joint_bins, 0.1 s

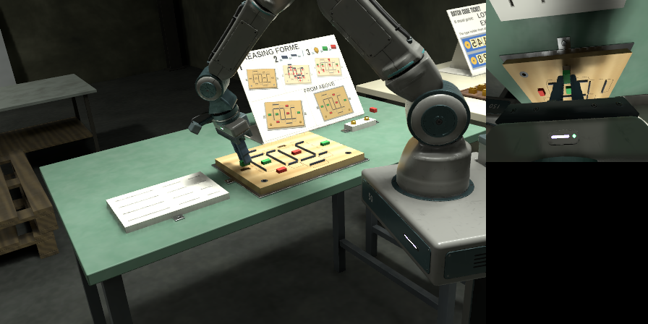R joints 24 34 -10 105 -11 52 -46, 425 -285 55, -27 -11 -96, 36 -93 1, 13. Torso joints 518. Base. Camera 554 857 517, -10 -92 -38, -98 15 -10

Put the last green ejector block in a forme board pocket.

128 129 128 128 128 127 128 21 128 128 128 128
